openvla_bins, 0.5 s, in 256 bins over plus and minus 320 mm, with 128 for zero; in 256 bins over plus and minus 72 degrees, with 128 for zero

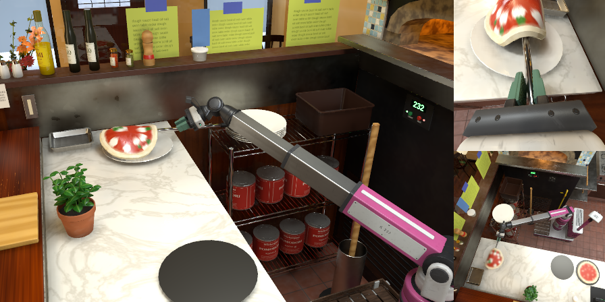R -209 -110 1930, -89 46 5, -33 -71 62, 15. Camera 1989, 1 -88 -47

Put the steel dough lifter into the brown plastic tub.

136 133 136 124 135 117 1
